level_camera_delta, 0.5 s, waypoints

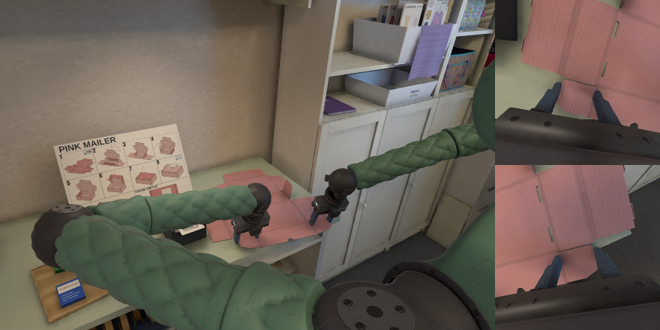R 294 763 988, -14 95 28, 95 4 32, 60. L 29 762 885, -9 95 30, 91 -4 40, 61. Base. Camera 782, 2 49 87, 100 -4 0

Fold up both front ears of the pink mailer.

R477460492497502501490 L523461509498498497489 B500500500
